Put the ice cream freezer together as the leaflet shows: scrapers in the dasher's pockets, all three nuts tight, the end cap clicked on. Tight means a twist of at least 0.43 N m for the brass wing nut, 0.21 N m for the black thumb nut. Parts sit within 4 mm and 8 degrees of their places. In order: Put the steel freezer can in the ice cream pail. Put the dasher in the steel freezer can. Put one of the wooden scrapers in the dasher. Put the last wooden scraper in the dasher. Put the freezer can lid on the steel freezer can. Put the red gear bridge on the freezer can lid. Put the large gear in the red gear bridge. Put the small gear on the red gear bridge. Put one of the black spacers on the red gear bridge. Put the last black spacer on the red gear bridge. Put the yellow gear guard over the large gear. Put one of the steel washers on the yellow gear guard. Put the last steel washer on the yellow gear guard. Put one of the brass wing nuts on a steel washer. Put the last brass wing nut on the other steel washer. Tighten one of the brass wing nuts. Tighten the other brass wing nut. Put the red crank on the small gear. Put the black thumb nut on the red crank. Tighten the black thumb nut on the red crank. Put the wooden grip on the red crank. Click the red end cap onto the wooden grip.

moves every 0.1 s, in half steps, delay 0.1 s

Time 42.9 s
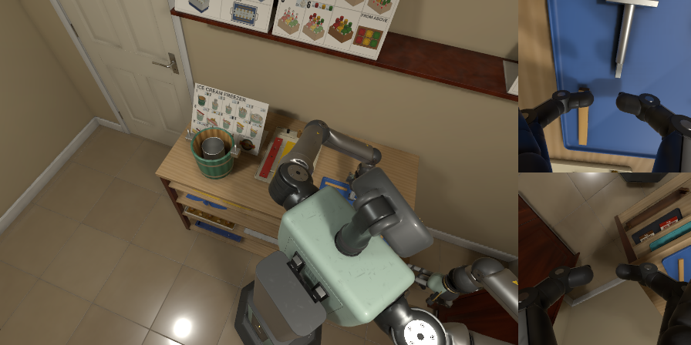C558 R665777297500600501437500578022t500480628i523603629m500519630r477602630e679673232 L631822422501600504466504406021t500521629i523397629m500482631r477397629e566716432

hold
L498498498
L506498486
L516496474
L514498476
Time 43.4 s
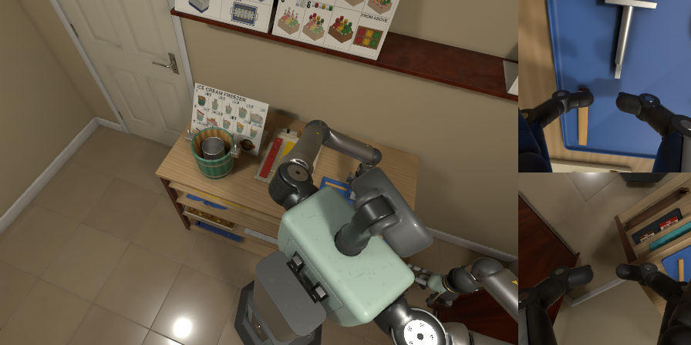C558 R665776297500600501437500578022t500480628i523603629m500519630r477602630e679673232 L632822421501600504465504406021t500521629i523397629m500482631r477397629e568717431

L508502486
hold
hold
hold
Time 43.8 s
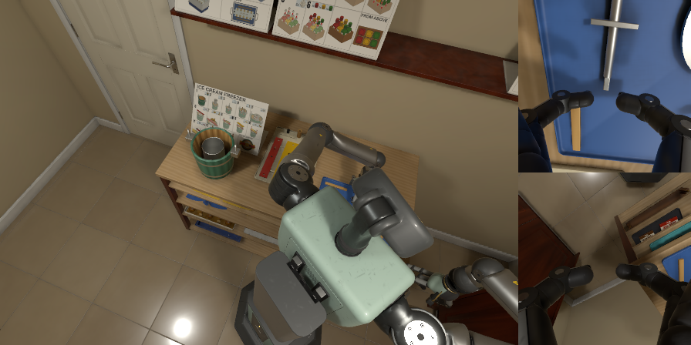C558 R665777297500600501437500578022t500480628i523603629m500519630r477602630e679673232 L634823418501600504465504406021t500521629i523397629m500482631r477397629e569717430

L498500498500502498500
L500504498
L498508498500502500500
L498510498
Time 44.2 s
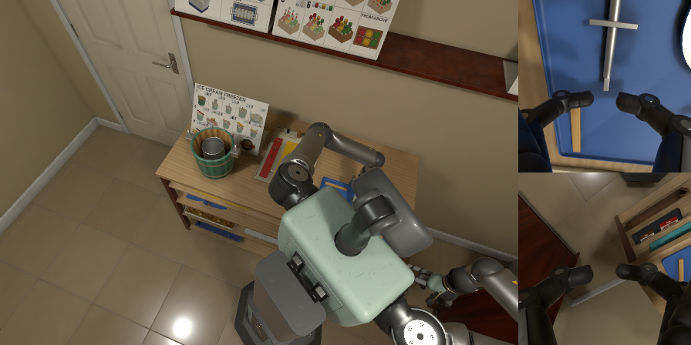C558 R665777297500600501437500578022t500480628i523603629m500519630r477602630e679673232 L634823418502600504464504407021t500521629i523397629m500482631r477397629e569718430

L498510500
L498508502
L498508500
L498510498
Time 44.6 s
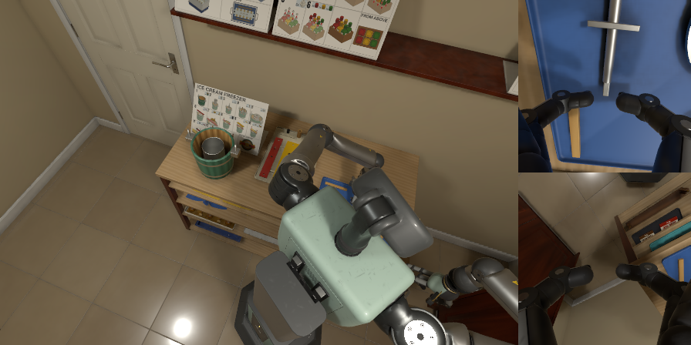C558 R665777297500600501437500578022t500480628i523603629m500519630r477602630e679673232 L635826418502600504464504407021t500521629i523397629m500482631r477397629e570719429

L496510500
L496508500
L498508500
L500508500
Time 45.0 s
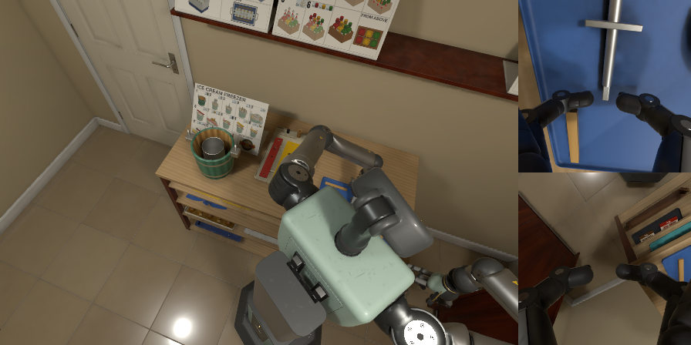C558 R665777297500600501437500578022t500480628i523603629m500519630r477602630e679673232 L634828418502600504464504407021t500521629i523397629m500482631r477397629e570720429

L498510498
L498508498
L498508500
L498508500
